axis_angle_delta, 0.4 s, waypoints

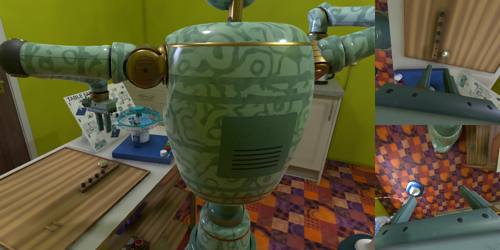R 234 -399 402, 0 0 -100, 57 82 1, 110. L 310 415 195, -1 -1 -100, 61 80 -1, 29. Base. Camera -606 246 573, 91 -17 -38, -18 -98 0

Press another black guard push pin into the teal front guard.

right position: 0.0 0.0 0.0
left position: -5.3 2.2 -11.5; rotation: -0.03 -0.01 -1.00 15.1
base: 0.0 0.0 0.0
